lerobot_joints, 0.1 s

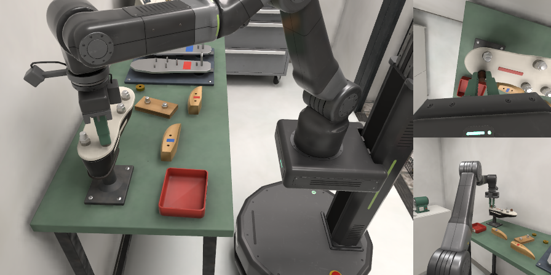R joints -35 44 44 0 92 -166, 609 309 173, 0 0 -100, 36 -93 0, 16. Torso joints 331. Base. Camera 389 794 595, 2 -76 -65, -100 -5 2
{"j1.pos": -35.2, "j2.pos": 44.1, "j3.pos": 43.9, "j4.pos": 0.2, "j5.pos": 92.0, "j6.pos": -165.7, "grip.pos": 14, "t1.pos": 330.9, "forward.pos": 0.0, "left.pos": 0.0, "turn_left.pos": 0.0}

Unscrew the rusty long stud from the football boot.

{"j1.pos": -35.2, "j2.pos": 44.2, "j3.pos": 43.6, "j4.pos": 0.1, "j5.pos": 92.2, "j6.pos": -167.9, "grip.pos": 24, "t1.pos": 330.9, "forward.pos": -0.1, "left.pos": 0.0, "turn_left.pos": 0.0}
